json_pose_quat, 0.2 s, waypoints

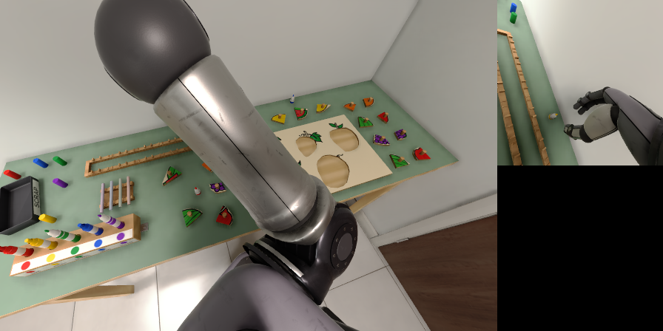R 597 -248 171, 0 0 -100, 100 -7 0, 29, tips 12 19 105, 20 60 105, 5 61 105, -8 34 55. Base. Head -48 58. Camera 97 -52 579, 35 -39 -85, -75 -66 0
{"arm": {"position": [0.597, -0.248, 0.171], "rotation": [0.001, 0.730, 0.683, 0.001], "gripper": 0.029, "thumb": [0.012, 0.019, 0.105], "index": [0.020, 0.060, 0.105], "middle": [0.005, 0.061, 0.105], "ring": [-0.008, 0.034, 0.055]}, "base": [0.000, 0.000, 0.000], "head": [-0.846, 1.018]}

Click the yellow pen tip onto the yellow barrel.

{"arm": {"position": [0.647, -0.262, 0.087], "rotation": [0.001, 0.782, 0.623, -0.001], "index": [0.019, 0.060, 0.105]}, "base": [0.000, 0.000, -0.001], "head": [-0.844, 1.017]}
